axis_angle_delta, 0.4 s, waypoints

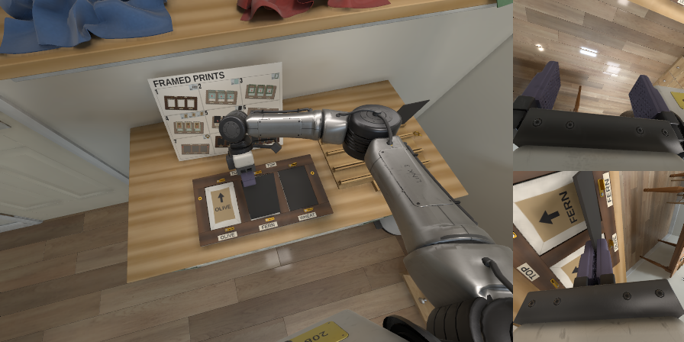R 431 -74 952, -65 3 -76, -76 12 64, 2. L 219 380 1282, 0 0 -100, 0 -100 0, 94. Base. Head -20 66. Camera 216 -20 1521, 38 -14 -91, -34 -94 0

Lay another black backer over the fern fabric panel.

right position: -0.1 -0.6 -0.1; rotation: 0.99 -0.13 0.01 3.3; gripper: 0.0
left position: 0.0 0.0 0.0
